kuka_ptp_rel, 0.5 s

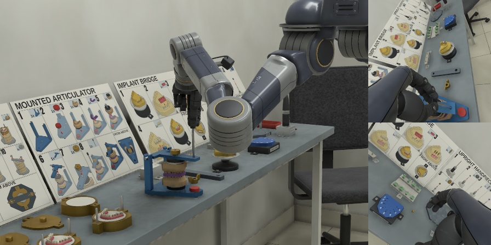R joints 98 68 -61 108 78 -86 -5, 386 -437 238, 0 0 -100, 100 9 0, 68, tips 15 5 124, 23 88 125, 6 88 125, -10 41 66, -21 40 59. L joints 73 66 -71 116 89 -81 -23, 399 198 206, 3 0 -100, -50 87 -2, 5, tips 15 -36 124, 24 -54 125, 6 -58 125, -10 -43 56, -22 -41 51. Torso joints 580. Base. Camera -436 1566 521, 52 -83 -19, -85 -53 -2

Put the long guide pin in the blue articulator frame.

R: PTP_REL {A1 0.02, A2 -0.05, A3 -0.04, A4 0.01, A5 -0.04, A6 0.02, A7 -0.03}
R: GRIP(68.7)
L: PTP_REL {A1 3.01, A2 -5.04, A3 -6.82, A4 -0.35, A5 -5.33, A6 3.41, A7 -4.14}
L: GRIP(0.0)
